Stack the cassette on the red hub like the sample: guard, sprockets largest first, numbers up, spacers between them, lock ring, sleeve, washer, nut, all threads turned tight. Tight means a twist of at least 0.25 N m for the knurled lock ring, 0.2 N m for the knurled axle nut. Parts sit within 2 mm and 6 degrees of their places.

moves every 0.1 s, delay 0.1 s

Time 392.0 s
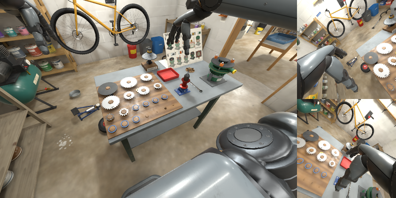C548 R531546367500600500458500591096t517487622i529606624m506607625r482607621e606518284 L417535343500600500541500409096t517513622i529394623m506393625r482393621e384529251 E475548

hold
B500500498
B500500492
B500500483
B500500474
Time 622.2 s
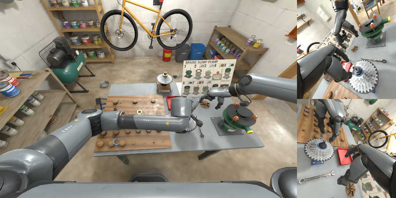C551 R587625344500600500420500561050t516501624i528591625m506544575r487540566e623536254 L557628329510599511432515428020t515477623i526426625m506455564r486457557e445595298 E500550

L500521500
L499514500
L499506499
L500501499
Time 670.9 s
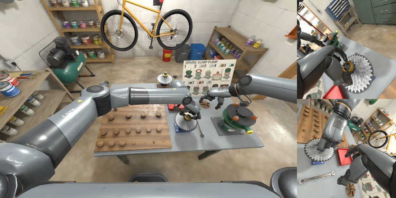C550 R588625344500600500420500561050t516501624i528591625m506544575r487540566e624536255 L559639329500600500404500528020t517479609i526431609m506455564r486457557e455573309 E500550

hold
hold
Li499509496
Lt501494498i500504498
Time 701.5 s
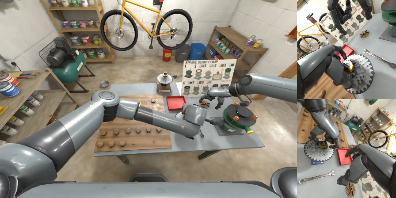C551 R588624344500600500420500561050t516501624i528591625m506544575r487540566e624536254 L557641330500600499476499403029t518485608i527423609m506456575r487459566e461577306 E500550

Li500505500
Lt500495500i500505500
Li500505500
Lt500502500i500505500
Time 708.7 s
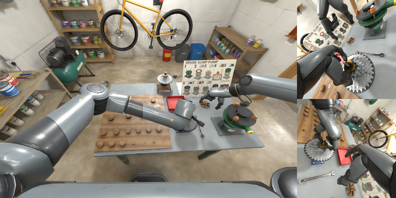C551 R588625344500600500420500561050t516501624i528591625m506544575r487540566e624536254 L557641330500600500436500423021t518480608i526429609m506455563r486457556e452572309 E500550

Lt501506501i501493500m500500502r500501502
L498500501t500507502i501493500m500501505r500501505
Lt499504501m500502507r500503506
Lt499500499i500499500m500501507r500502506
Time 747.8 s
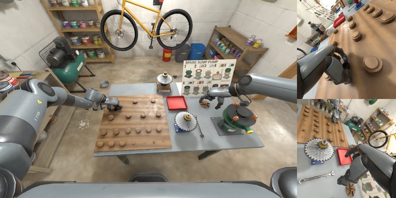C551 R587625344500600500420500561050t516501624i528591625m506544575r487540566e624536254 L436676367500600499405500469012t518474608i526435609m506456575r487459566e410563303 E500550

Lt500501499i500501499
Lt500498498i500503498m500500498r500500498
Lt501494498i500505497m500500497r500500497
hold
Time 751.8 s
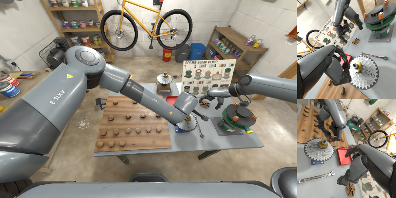C550 R587625344500600500420500561050t516501624i528591625m506544575r487540566e623536255 L556632330500600499446499416010t517472607i525437609m506455563r486458557e458546312 E500550

L506509498
L501503500t503493498i499508496r500499499
hold
hold
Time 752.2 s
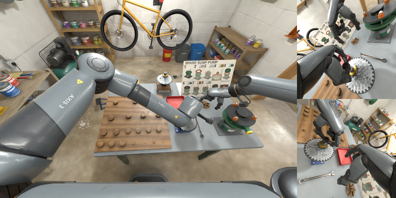C551 R587625344500600500420500561050t516501624i528591625m506544575r487540566e624536255 L558634329500600499447499415010t518473608i525437609m506455563r486457556e461548312 E500550

hold
Le493513501
Le487531501
Le488536500
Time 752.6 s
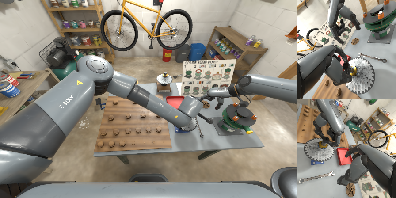C551 R587625344500600500420500561050t516501624i528591625m506544575r487540566e623536255 L558634329500600499446499416010t518473608i525437609m506455563r486457556e458554312 E500550

Le489536497
Le490536495
L500500499e492537492
L500501499e494537490
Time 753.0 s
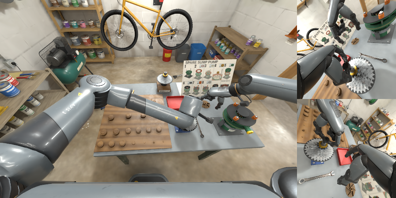C551 R587624344500600500420500561050t516501624i528591625m506544575r487540566e624536254 L558633329500600499446499416010t518473608i525437609m506455563r486457556e454569310 E500550

L499502499e497525492
L499504498
L499503499
L500502499
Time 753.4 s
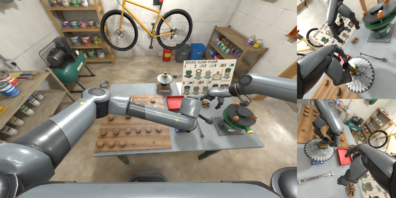C551 R587624344500600500420500561050t516501624i528591625m506544575r487540566e624536254 L558634329500600500446500416010t518473608i525437609m506455563r486457556e453576308 E500550

L500502500
hold
L499501500
hold
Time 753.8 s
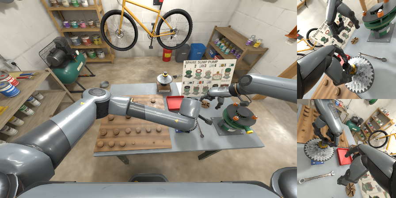C551 R587625344500600500420500561050t516501624i528591625m506544575r487540566e624536254 L558635329500600500446500416010t518473608i525437609m506455563r486457556e453576308 E500550

L500500499
L500500499
hold
L500501500
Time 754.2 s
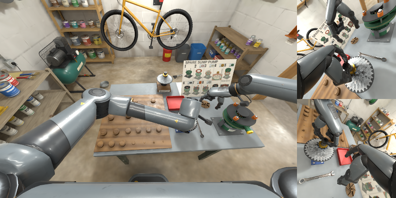C551 R587625344500600500420500561050t516501624i528591625m506544575r487540566e624536254 L558635329500600500446500416010t518473608i525437609m506455563r486457556e453576308 E500550

L500502500
L500502500
L500501500500502500500
L500500499500505500500
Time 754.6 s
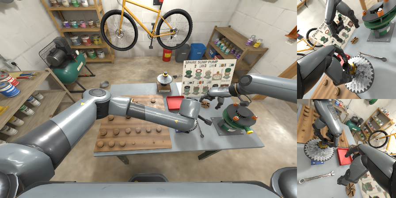C551 R587624344500600500420500561050t516501624i528591625m506544575r487540566e624536254 L558636329500600500446500416010t518473608i525437609m506455563r486457556e453576308 E500550

L500500499500513500500
L501501500500523500500
L501501500500533501500
L501501499500541501500e491474509
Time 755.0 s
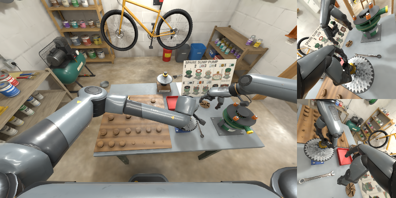C551 R588624344500600500420500561050t516501624i528591625m506544575r487540566e624536254 L558636329500600500421500438010t518473608i525437609m506455563r486457556e449573309 E500550

L501501499499542500500
L501501500499539500500
L500500500500536501500
L500500500500533501500
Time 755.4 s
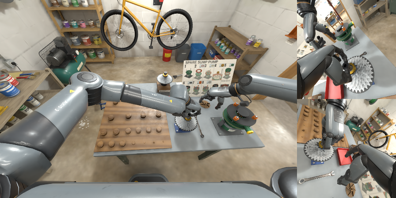C551 R587624344500600500420500561050t516501624i528591625m506544575r487540566e624536254 L559636329499600500400499493010t518473608i525437609m506455563r486457556e451560312 E500550

L501501500499532500500
L501499499499527500500
L500496499499514500500
L500495499
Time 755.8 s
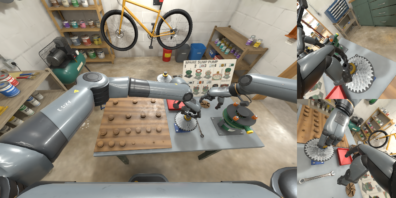C551 R587624344500600500420500561050t516501624i528591625m506544575r487540566e624536254 L559635329500600500404500529011t518473608i525437609m506455563r486457556e455563311 E500550

hold
hold
hold
hold
Lt500496498i499505497
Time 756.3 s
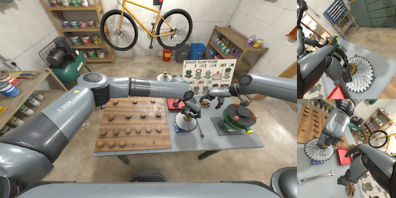C551 R587624344500600500420500561050t516501624i528591625m506544575r487540566e624536254 L559635329500600499404500529011t518473608i525437609m506455563r486457556e455562311 E500550

Lt500499500i500501500
Lt500501500i500499500
Lt500502500i500498500
Lt500502499i500498499
Lt500503499i500497499
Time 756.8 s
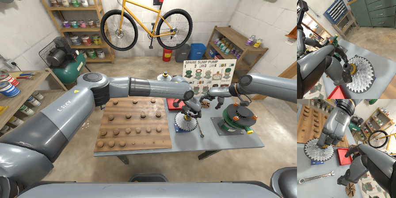C551 R587624344500600500420500561050t516501624i528591625m506544575r487540566e624536254 L559634329500600500404500529014t518475609i526435610m506455563r486457556e455562312 E500550

L500500500t500507499i501492500m500501504r500501503
Lt500511502i501487501m500500506r500503506
Lt499515509i501484508m500499507r500503506
Lt499515514i501483515m500500506r500502506
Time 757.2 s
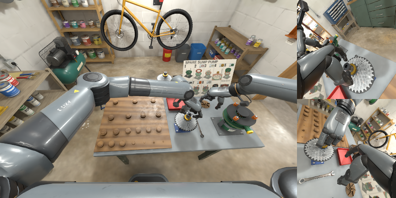C551 R587624344500600500420500561050t516501624i528591625m506544575r487540566e624536254 L559634329500600500404500529027t518484609i527425610m506456568r487459560e455562311 E500550

Lt499513512i500490513m500501505r500500505
Lt500507507m500501504
Li500497502
Lr500500501
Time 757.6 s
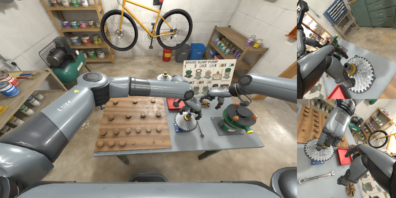C551 R587624344500600500420500561050t516501624i528591625m506544575r487540566e624536254 L559634329500600500404500529049t517499623i527411625m506456574r487460566e455562311 E500550

Lm500500501
hold
hold
hold
L500498500501497500500
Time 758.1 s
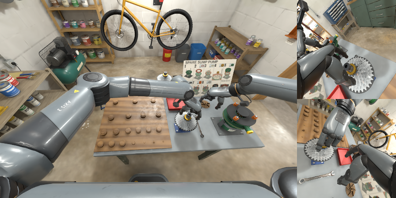C551 R587624344500600500420500561050t516501624i528591625m506544575r487540566e624536254 L559634329500600500404500529050t517499624i528408625m506456575r487460567e455562311 E500550

L500495500501490500500
L499493500500485500500
L499493500500483500500
L498494500500483500500e495483503
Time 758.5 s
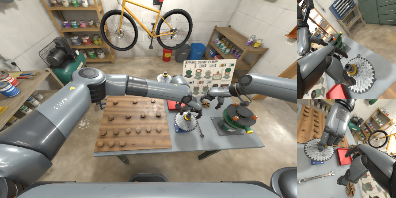C551 R587624344500600500420500561050t516501624i528591625m506544575r487540566e624536254 L559632329499600500400499510050t517499624i528408625m506456575r487460567e452557313 E500550

L498495499500484499500
L497497499500483499500
L496500497500483500500
L495500498500483500500
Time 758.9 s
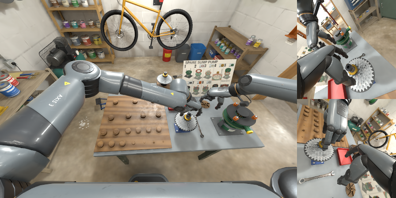C551 R587625344500600500420500561050t516501624i528591625m506544575r487540566e624536254 L557631329499600500401499484050t517499624i528408625m506456575r487460567e449554313 E500550

L495500497500483500500
L495500497500483500500
L495500498500483499500
L495500498500483499500e495510499
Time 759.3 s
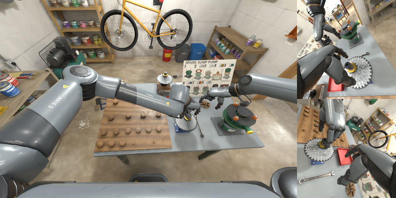C551 R587625344500600500420500561050t516501624i528591625m506544575r487540566e624536254 L555631328500600500408500460050t517499624i528408625m506456575r487460567e445559313 E500550

L495500498500483500500
L495500498500483500500
L495500498500484500500
L496501498500487500500
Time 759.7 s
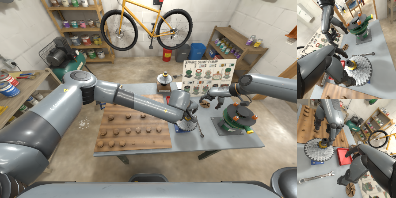C551 R587624344500600500420500561050t516501624i528591625m506544575r487540566e624536254 L553630327500600500422500438050t517499624i528408625m506456575r487460567e444562312 E500550

L498503498500492500500
L499504499
L499503500500499500500
hold
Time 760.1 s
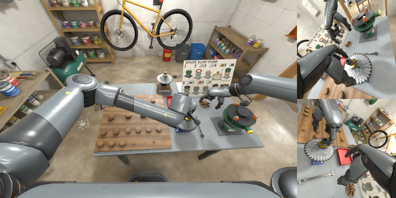C551 R587624344500600500420500561050t516501624i528591625m506544575r487540566e624536254 L552632326500600499427500432050t517499624i528408625m506456575r487460567e444565312 E500550

hold
L495499495
L491499490
L495500487
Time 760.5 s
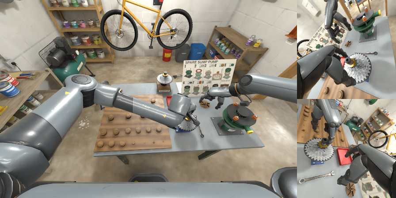C551 R587624344500600500420500561050t516501624i528591625m506544575r487540566e623536254 L551631325500600500427500432053t517499624i528403624m506456575r487460567e442565312 E500550

L501501486i500506501
L502500486i499510501
L499500488i499512501
L495500493i499512501
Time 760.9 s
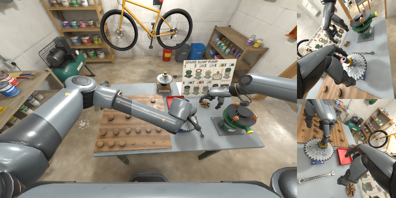C551 R587624344500600500420500561050t516501624i528591625m506544575r487540566e623536254 L551632320500600499427500432052t517499624i528404624m506456575r487460567e443566311 E500550

L491501498i499510501e494495501
L488501504e493494501
L487500509e490497500
L488501514i500499500
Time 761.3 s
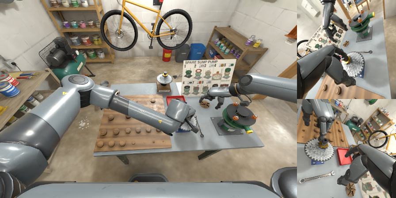C550 R587624344500600500420500561050t516501624i528591625m506544575r487540566e623536255 L548632320500600499426500433046t517499624i527417625m506456575r487460567e439565312 E500550

L490501516i501495500
L494501515i501491500
L500501513i501489500
L506501508i501489500
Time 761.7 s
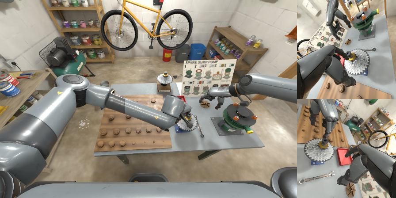C551 R588624344500600500420500561050t516501624i528591625m506544575r487540566e624536254 L545632325500600499427500432046t517499624i527416626m506456575r487460567e438564312 E500550

L510500502i501489499
R502500499 L513500495i501489499
L515500490i501490498
L516499484500502500500
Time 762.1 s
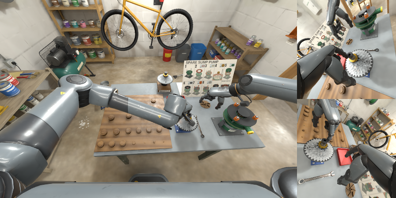C551 R588624344500600500420500561050t516501624i528591625m506544575r487540566e624536253 L549632325500600500428500431053t517499624i528402625m506456575r487460567e441565311 E500550

L514499481
L507499484i500506501
L499500489i499507501
R497499501 L493500495i499506501
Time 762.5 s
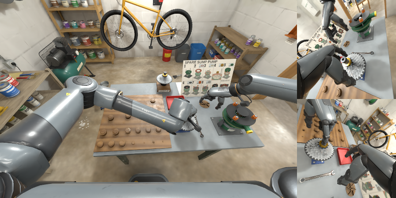C550 R588624344500600500420500561050t516501624i528591625m506544575r487540566e623536255 L551632320500600500427500432052t517499624i528404624m506456575r487460567e443566312 E500550

L491500500i500504501
L490501505i500504501e492494501
R500500500 L487501509e489496500
R499500500 L486500514i500506501e489497500
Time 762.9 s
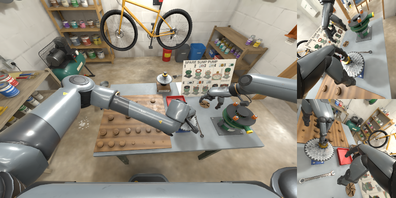C550 R587625344500600500420500561050t516501624i528591625m506544575r487540566e623536255 L548632319500600499425500434051t517499624i528405625m506456575r487460567e439565312 E500550

L485501520e491497500
L487501523i500503500e495498500
R497501505 L490502525e498498500
L502502514i501491499e506499501
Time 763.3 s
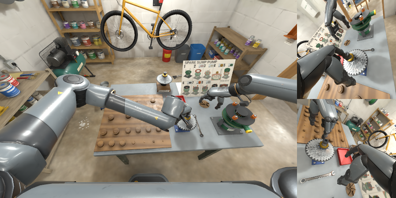C550 R588624344500600500420500561050t516501624i528591625m506544575r487540566e625536255 L545632325500600500426500433047t517499624i527415626m506456575r487460567e438564312 E500550

R503502500 L511501503i501493499
R505500496 L514499494
R503498496 L515498488
L514499483i500497500
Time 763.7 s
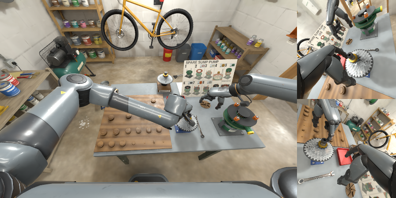C551 R588624344500600500420500561050t516501624i528591625m506544575r487540566e624536254 L548633326499600500428499431052t517499624i528405624m506456575r487460567e441564311 E500550

R500499498 L512499480
L506499483i499509502
L500500487i499511502
R498499500 L493500494i499509501
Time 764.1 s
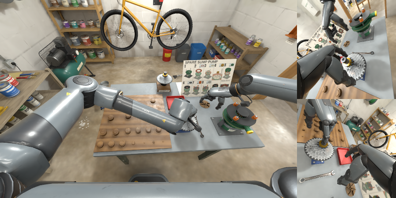C550 R588624344500600500420500561050t516501624i528591625m506544575r487540566e623536254 L551632320500600500427500432050t517499624i528407625m506456575r487460567e443566312 E500550

R497500502 L489500500i500503500
L489501505i500499500
R499500502 L488501509i500498500
R499500501 L487500515
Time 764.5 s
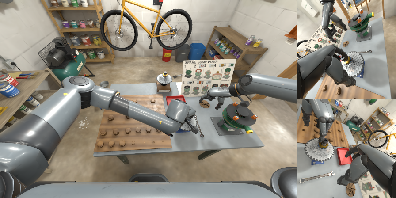C550 R587624344500600500420500561050t516501624i528591625m506544575r487540566e623536255 L548632319500600499425500434050t517499624i528409625m506456575r487460567e439566312 E500550

L486500520i500499500
L488501523e496494501
L495502519i501489499
L505502511i501488499
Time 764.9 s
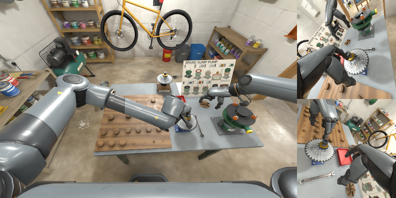C551 R588624344501600500420500561050t516501624i528591625m506544575r487540566e625536255 L545632325500600500426500433049t517499624i527411625m506456575r487460567e438564312 E500550

R504501499 L513500501
R504499496 L514499494i500499500
L514498490
L515499493
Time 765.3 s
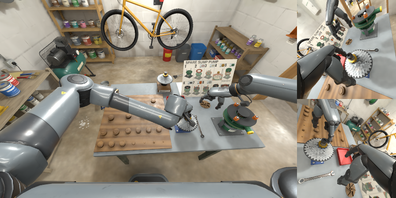C551 R588624344500600500420500561050t516501624i528591625m506544575r487540566e624536254 L549633325499600500427499431053t517499624i528402624m506456575r487460567e442565311 E500550

L516499498i500506501
L510499501i499507501
Li500503500
R499500501 L499500501
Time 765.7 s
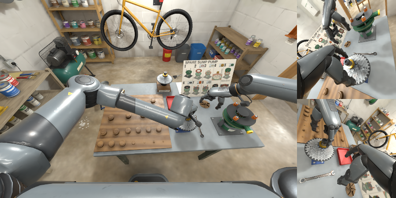C550 R588624344500600500420500561050t516501624i528591625m506544575r487540566e623536254 L553633325500600500427499432050t517499624i528409625m506456575r487460567e445565312 E500550

hold
hold
hold
L493500496
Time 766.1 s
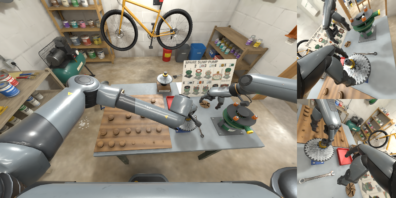C551 R588624344500600500420500561050t516501624i528591625m506544575r487540566e624536254 L553633325500600500427500432050t517499624i528409625m506456575r487460567e446565312 E500550

L488500493
R499500500 L492500491
L499500489
L501500488i499510502e504499500
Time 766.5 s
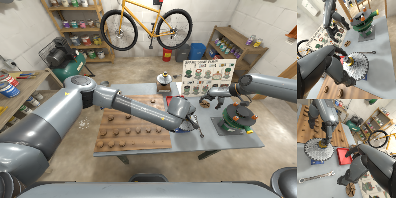C551 R587625344500600500420500561050t516501624i528591625m506544575r487540566e623536254 L551633322500600500427500432054t517499624i528400623m506456575r487460567e443566311 E500550

L499500489i499512502e501499500
L495500493i499512502e497499500
L491500498i499511501
L488500504
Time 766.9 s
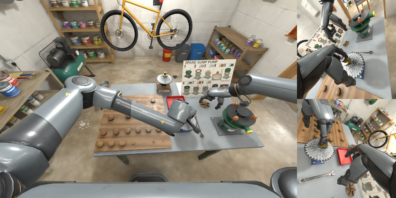C550 R587625344500600500420500561050t516501624i528591625m506544575r487540566e623536255 L550633319500600500426500433048t517499624i527411625m506456575r487460567e442566312 E500550

L487501509
L488501514i500501500
L491501516i501495500
L495501515i501492500
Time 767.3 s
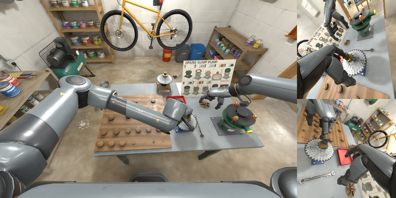C550 R588625344500600500420500561050t516501624i528591625m506544575r487540566e624536255 L546633323500600500426500433045t517499624i527419626m506456575r487460567e438565312 E500550

L500501512i501489500
L506500507i501489499
L510500502i501488499
R502500499 L513500496i501487498
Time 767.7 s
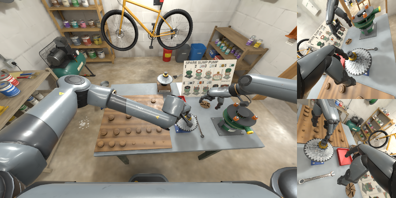C551 R588625344500600500420500561050t516501624i528591625m506544575r487540566e624536254 L546633326500600500427500432047t517499624i527415626m506456575r487460567e439565311 E500550

L516499491i501487498
L517499485i501488498
R503500498 L517499480
L510499481e507498501
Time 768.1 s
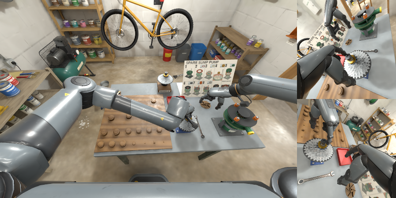C551 R588625343500600500420500561050t516501624i528591625m506544575r487540566e624536253 L551634322500600499427499431055t517499624i529398623m506456575r487460567e443567310 E500550

L501499487i500506501
R496499501 L493499495i499507501
L490500501i499507501
R498500503 L489501505
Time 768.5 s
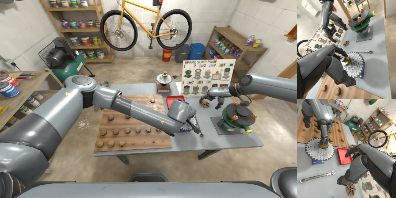C550 R587624344500600500420500561050t516501624i528591625m506544575r487540566e624536255 L550633319500600500426500432052t517499624i528404624m506456575r487460567e442566312 E500550

L488501510i500505501
L486501515i500506501
L484501519
R496501503 L481501520i500504501
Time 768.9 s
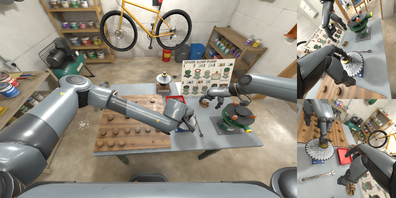C550 R587624345500600501420500561050t516501624i528591625m506544575r487540566e622536256 L546633321501600499424500435048t517499624i527412625m506456575r487460567e437565313 E500550

L481502521501494501500i500499500
L496502515i501495500
R502500500 L510500513i500497500
R505499496 L520498507500500500500i500497500
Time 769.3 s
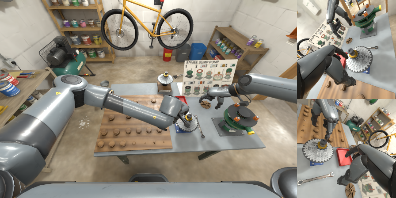C551 R588624344501600500420501561050t516501624i528591625m506544575r487540566e624536253 L545633327500600500427500432049t517499624i527410626m506456575r487460567e438564310 E500550

R504499496 L523499501
R501500498 L519500496e520499501
L514500492
R498500501 L507500495
